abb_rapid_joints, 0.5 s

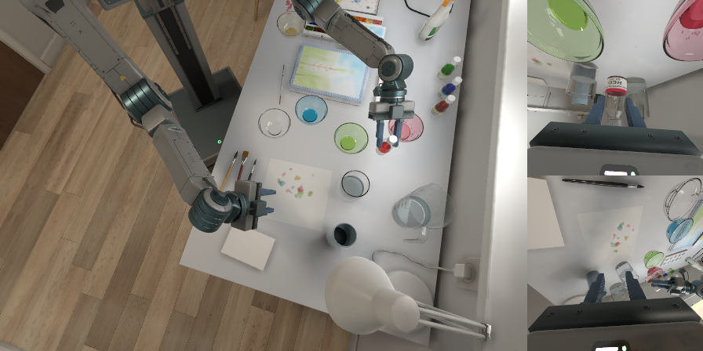R joints 48 -12 56 -153 95 144, 745 15 195, 4 59 -81, -76 54 36, 37. L joints 23 27 74 57 -55 -40, 740 412 131, 73 -34 -60, 43 91 0, 36. Torso joints 798. Camera 868 -22 887, -27 8 -96, 45 89 -6
T_ROB_R: MoveAbsJ [48.0,-12.0,56.2,-152.6,95.3,144.2], vmax, fine, tool0;
T_ROB_R: g_MoveTo 37.5;
T_ROB_L: MoveAbsJ [23.0,27.3,74.3,57.0,-54.6,-40.4], vmax, fine, tool0;
T_ROB_L: g_MoveTo 36.2;
Set_torso [798.4];

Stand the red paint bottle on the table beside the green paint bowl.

T_ROB_R: MoveAbsJ [47.9,-12.0,56.3,-152.5,95.4,144.2], vmax, fine, tool0;
T_ROB_L: MoveAbsJ [26.7,24.1,57.2,63.2,-47.4,-55.7], vmax, fine, tool0;
T_ROB_L: g_MoveTo 30.5;
